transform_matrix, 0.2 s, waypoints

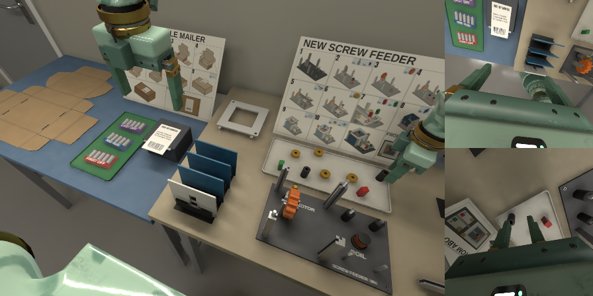R 593 -252 917, -1 0 -100, -97 26 1, 35. L 394 293 1134, 0 0 -100, 0 -100 0, 110. Base. Camera 133 30 1384, 59 26 -76, 39 -92 0
right matrix: -0.261 -0.965 -0.013 0.593 -0.965 0.261 0.003 -0.252 0.001 0.014 -1.000 0.917; gripper: 0.035
left matrix: 1.000 0.001 0.000 0.394 0.001 -1.000 0.001 0.293 0.000 -0.001 -1.000 1.134; gripper: 0.110
base: 0.000 0.000 0.000

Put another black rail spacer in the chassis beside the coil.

right matrix: -0.256 -0.967 -0.002 0.615 -0.967 0.256 -0.003 -0.252 0.003 0.001 -1.000 0.914
left matrix: 1.000 0.001 0.000 0.394 0.001 -1.000 0.000 0.293 0.000 0.000 -1.000 1.134
